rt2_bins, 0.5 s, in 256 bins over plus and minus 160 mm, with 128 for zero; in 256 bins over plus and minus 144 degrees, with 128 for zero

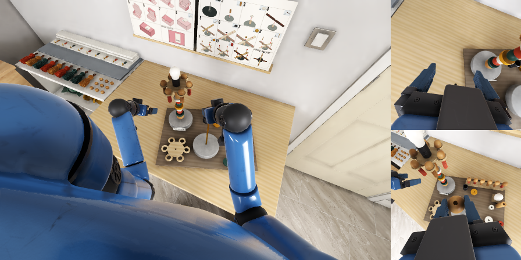R 483 150 326, 52 48 -71, 67 -74 0, 40. L 476 488 167, 63 13 -77, 19 -98 0, 94. Base. Camera 93 30 830, 48 23 -85, 43 -90 0

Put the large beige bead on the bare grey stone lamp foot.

0 128 128 122 128 128 128 175 128 128 128 128 128 128 0 128 128 128
